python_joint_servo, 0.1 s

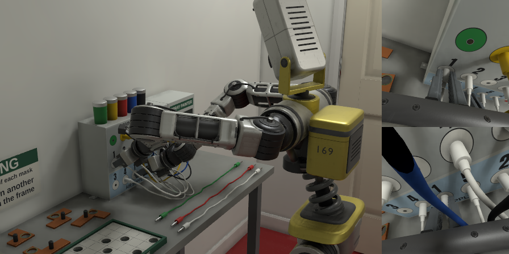R joints 90 0 -124 79 27 -55 -53, 595 52 53, 83 13 -55, 0 -97 -25, 13. L joints 104 39 -124 105 29 -47 -73, 596 160 134, 81 -10 -58, 0 -99 17, 13. Torso joints 383. Base. Camera -442 1337 756, 51 -80 -31, -84 -54 0
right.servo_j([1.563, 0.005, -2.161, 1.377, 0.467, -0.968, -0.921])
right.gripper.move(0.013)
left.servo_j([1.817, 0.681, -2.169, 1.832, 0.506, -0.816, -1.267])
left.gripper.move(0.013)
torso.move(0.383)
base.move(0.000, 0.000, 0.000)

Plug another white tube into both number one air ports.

right.servo_j([1.565, 0.007, -2.161, 1.380, 0.470, -0.966, -0.924])
right.gripper.move(0.028)
left.servo_j([1.816, 0.684, -2.168, 1.836, 0.503, -0.817, -1.265])
left.gripper.move(0.024)
